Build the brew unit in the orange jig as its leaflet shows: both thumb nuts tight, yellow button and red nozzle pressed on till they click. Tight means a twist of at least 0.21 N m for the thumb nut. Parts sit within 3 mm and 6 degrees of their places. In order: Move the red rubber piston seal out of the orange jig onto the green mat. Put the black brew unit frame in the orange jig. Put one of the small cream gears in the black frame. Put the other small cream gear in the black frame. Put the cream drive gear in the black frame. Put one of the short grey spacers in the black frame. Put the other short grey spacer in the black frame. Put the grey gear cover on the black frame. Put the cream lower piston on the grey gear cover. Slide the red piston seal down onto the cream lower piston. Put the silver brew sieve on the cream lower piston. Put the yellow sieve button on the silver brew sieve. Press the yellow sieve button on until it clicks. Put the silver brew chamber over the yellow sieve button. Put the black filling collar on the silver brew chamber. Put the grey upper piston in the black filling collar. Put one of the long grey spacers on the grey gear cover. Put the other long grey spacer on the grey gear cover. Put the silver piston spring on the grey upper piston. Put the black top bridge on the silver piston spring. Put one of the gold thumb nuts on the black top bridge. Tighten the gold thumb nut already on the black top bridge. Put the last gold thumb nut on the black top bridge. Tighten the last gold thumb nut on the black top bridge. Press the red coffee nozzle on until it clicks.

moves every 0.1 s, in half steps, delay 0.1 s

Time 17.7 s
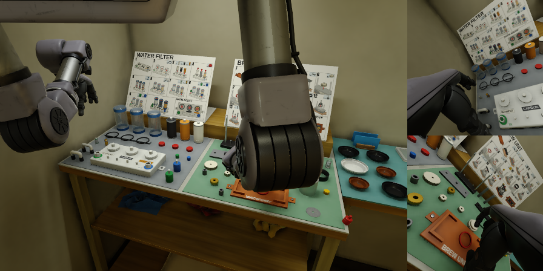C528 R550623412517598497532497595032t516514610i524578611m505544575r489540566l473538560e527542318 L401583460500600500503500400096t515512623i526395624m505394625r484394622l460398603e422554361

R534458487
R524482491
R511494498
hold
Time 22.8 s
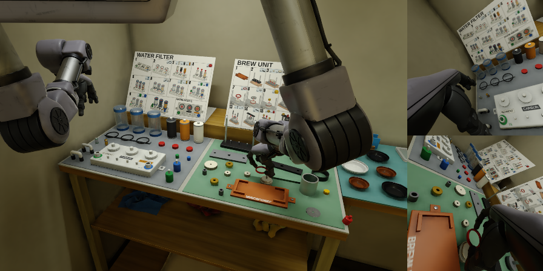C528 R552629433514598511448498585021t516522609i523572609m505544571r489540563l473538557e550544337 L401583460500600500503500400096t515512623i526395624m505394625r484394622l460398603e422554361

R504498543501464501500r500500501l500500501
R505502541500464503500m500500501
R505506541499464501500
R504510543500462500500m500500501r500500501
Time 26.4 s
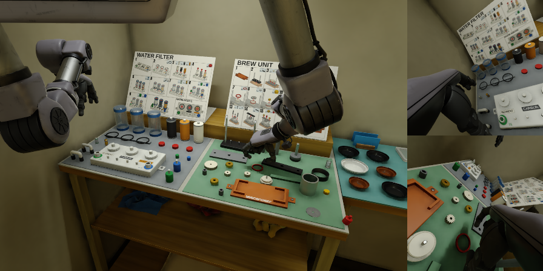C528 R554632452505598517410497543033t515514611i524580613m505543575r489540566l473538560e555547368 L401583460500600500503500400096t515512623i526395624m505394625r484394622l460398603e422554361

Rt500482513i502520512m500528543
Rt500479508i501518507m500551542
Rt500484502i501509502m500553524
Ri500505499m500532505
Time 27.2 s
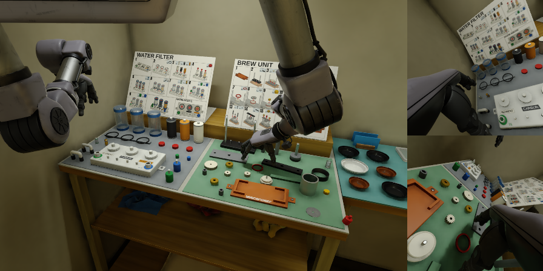C528 R554632452505598517410497543096t515488623i526604625m505606625r489540566l473538560e555547368 L401583460500600500503500400096t515512623i526395624m505394625r484394622l460398603e422554361

R500498500500502500500t500502501i500499500
R493488504499514501500t500509502i500497501m500496500
R483478508499526501500t500512501i499494500m500493500
R475480512499534501500t500513500i499493499m500490500
R475488515497536503500t500510500i499492499m500490500
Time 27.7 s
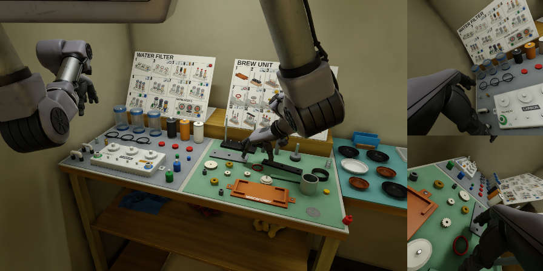C528 R551629453506599514419497558081t515501624i525595626m505599625r489540566l473538560e553548363 L401583460500600500503500400096t515512623i526395624m505394625r484394622l460398603e422554361

R475494515497538503500t500504500i499492499m500490500
R477498513496538501500t500504500i500496500m500495500
R475500512496538501500t500502500i500496500m500495500
R475498515497538503500t500504500m500499500l500500499
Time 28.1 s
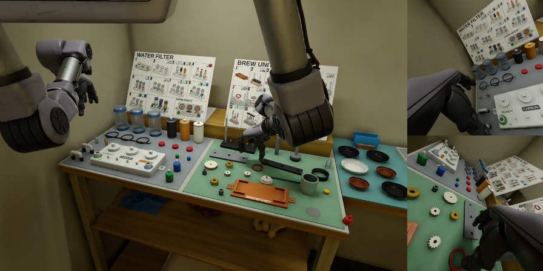C528 R546628456508599509436498577068t515506624i524588625m505590625r489540566l473538560e544551360 L401583460500600500503500400096t515512623i526395624m505394625r484394622l460398603e422554361

R475498515497538503500r500500498l500500498
R477500513496538501500t500499500m500499500r500500501l500499500
R474500513496538501500t500499500m500498500r500500501l500500501
R474498513497538500500
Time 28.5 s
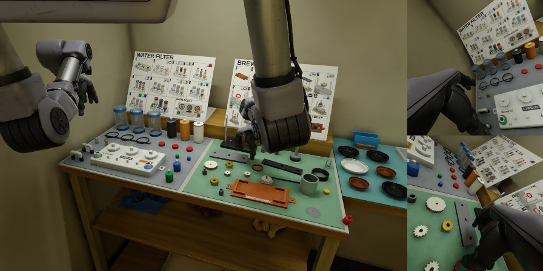C528 R541628459508600504461499592064t515508624i524586625m505588625r489540566l473537559e534554360 L401583460500600500503500400096t515512623i526395624m505394625r484394622l460398603e422554361

R477498513497538500500
R477498513497538503500
R475498515497538503500
R475500515496538501500
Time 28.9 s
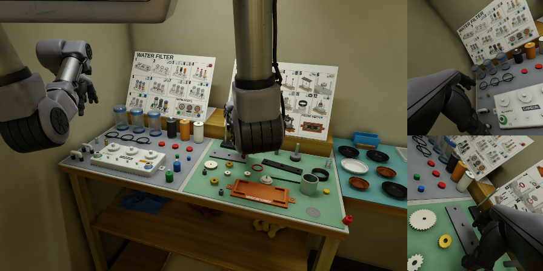C528 R536627461506600500488501599064t515508624i524586625m505587625r489540566l473538560e523556362 L401583460500600500503500400096t515512623i526395624m505394625r484394622l460398603e422554361

R474500513496538501500
R477498513496538501500
R477498513496538501500
R477502513497538503500
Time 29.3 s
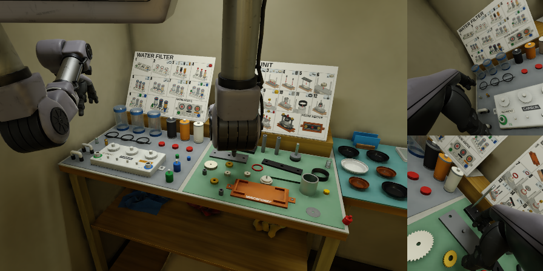C528 R530627464504600495517505598064t515508624i524586625m505587625r489540566l473538560e514556366 L401583460500600500503500400096t515512623i526395624m505394625r484394622l460398603e422554361

R480510510497532503500
R484520509497526500500
R491514505
R496506501500504500500
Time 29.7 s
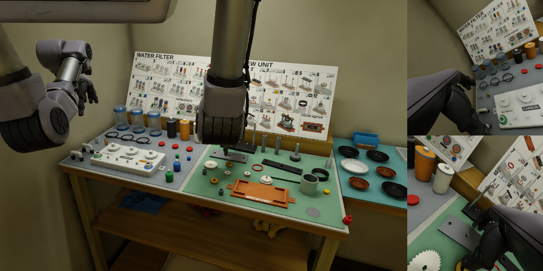C528 R526629466501600492539507592064t515508624i524586625m505587625r489540566l473538560e509555370 L401583460500600500503500400096t515512623i526395624m505394625r484394622l460398603e422554361

hold
hold
R501516499
R500530497
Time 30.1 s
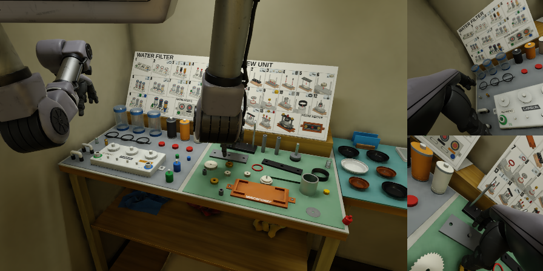C528 R526630466501600492539507592064t515508624i524586625m505587625r489540566l473538560e509555371 L401583460500600500503500400096t515512623i526395624m505394625r484394622l460398603e422554361

R500528497
R500518497
R500510497
R497502497
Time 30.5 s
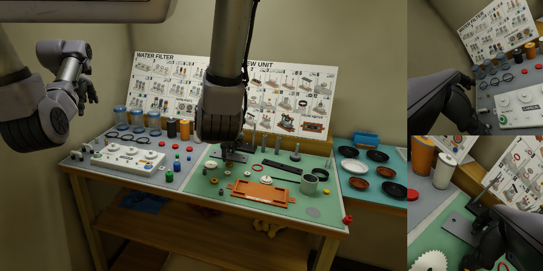C528 R526635465501600492539507592064t515508624i524586625m505587625r489540566l473538560e509555372 L401583460500600500503500400096t515512623i526395624m505394625r484394622l460398603e422554361

R495500491
R492500483
R491500478
R494500481
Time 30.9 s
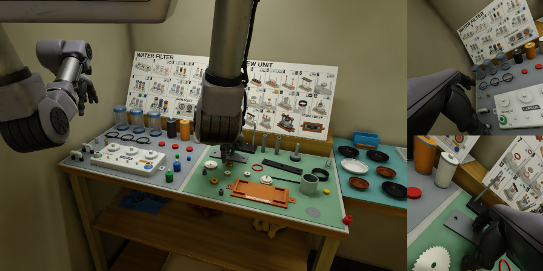C528 R525635462501600492539507592064t515508624i524587625m505587625r489540566l473538560e508556369 L401583460500600500503500400096t515512623i526395624m505394625r484394622l460398603e422554361

R496502487
R497500494m500499500
R499488501
R502478509
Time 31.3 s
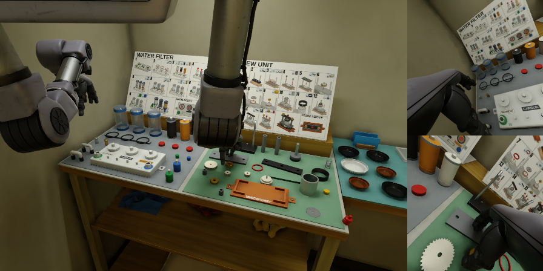C528 R524635461501600492539507592064t515508624i524587625m505587625r489540566l473538560e508556367 L401583460500600500503500400096t515512623i526395624m505394625r484394622l460398603e422554361

R516470526505500493500
R528470545509500486500
R530480556507500490500
R527494556
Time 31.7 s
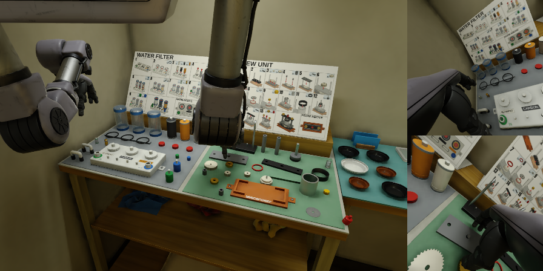C528 R528629468507600496539501592064t515508624i524586625m505586625r489540566l473538560e509555372 L401583460500600500503500400096t515512623i526395624m505394625r484394622l460398603e422554361

R527500556
R525502556
R522502553
R519502547
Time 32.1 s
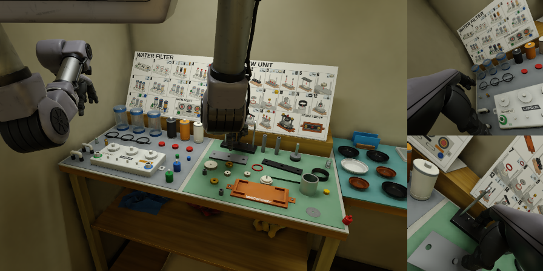C528 R534629480507600496539500592064t515508624i524586625m505586625r489540566l473538560e513553385 L401583460500600500503500400096t515512623i526395624m505394625r484394622l460398603e422554361

R512500527
R505500509
hold
R500500500
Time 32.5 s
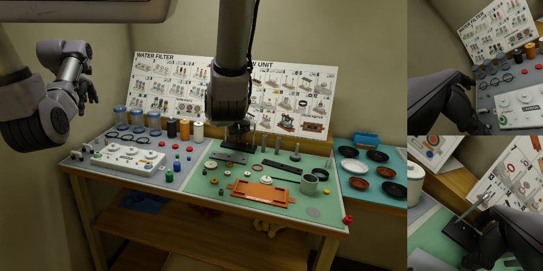C528 R536630485507600496539500592064t515508624i524586625m505586625r489540566l473538560e515552389 L401583460500600500503500400096t515512623i526395624m505394625r484394622l460398603e422554361

R500500503
R500512500
R499524499
R499524499
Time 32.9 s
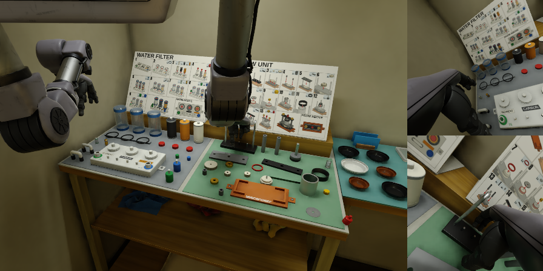C528 R536631485508600496539500592064t515508624i524586625m505586625r489540566l473538560e515552391 L401583460500600500503500400096t515512623i526395624m505394625r484394622l460398603e422554361

R499518499
hold
R500502497
R495500488
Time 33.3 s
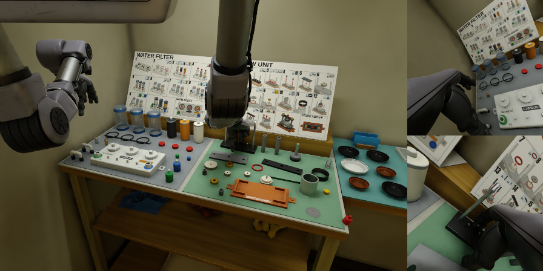C528 R536634485508600497539500592064t515508624i524586625m505586625r489540566l473538560e515551392 L401583460500600500503500400096t515512623i526395624m505394625r484394622l460398603e422554361

R491500478
R490502474
R491502476
R494500484
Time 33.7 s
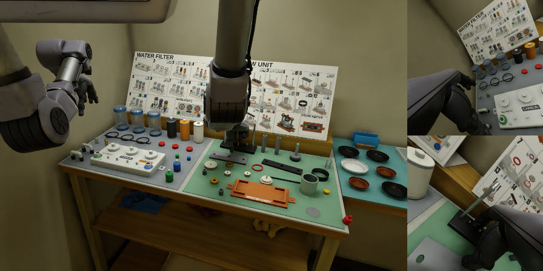C528 R534634481508600497539500592064t515508624i524586625m505588625r489540566l473538560e513553386 L401583460500600500503500400096t515512623i526395624m505394625r484394622l460398603e422554361

hold
Rm500497500
hold
R503502503
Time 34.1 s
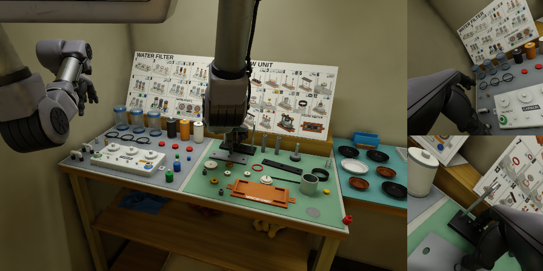C528 R534634480508600497539500592064t515508624i524586625m505587625r489540566l473538560e513553385 L401583460500600500503500400096t515512623i526395624m505394625r484394622l460398603e422554361

R512500522
R522500539
R520510536
R512522522m500501500
